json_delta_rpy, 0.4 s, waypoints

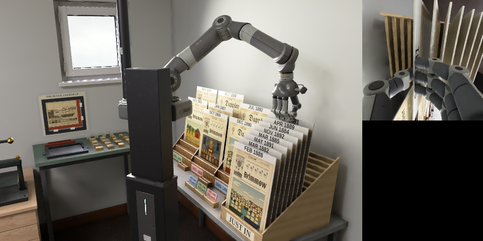R 155 -574 495, 7 -5 -100, -85 52 -9, 0, tips 0 -26 176, 30 -6 167, 0 -6 167, -30 -6 167. Base. Camera -1248 -909 820, 82 52 -23, 53 -85 -3

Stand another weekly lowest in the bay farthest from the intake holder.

{"arm": {"position": {"x": 7.1, "y": -4.6, "z": 56.2}, "rotation": {"roll": -0.1, "pitch": 0.0, "yaw": 0.0}, "thumb": {"thumb_x": 0.0, "thumb_y": 27.4, "thumb_z": -11.8}, "index": {"index_x": 0.0, "index_y": -13.7, "index_z": -9.4}, "middle": {"middle_x": 0.0, "middle_y": -13.7, "middle_z": -9.5}, "ring": {"ring_x": 0.0, "ring_y": -13.7, "ring_z": -9.5}}}
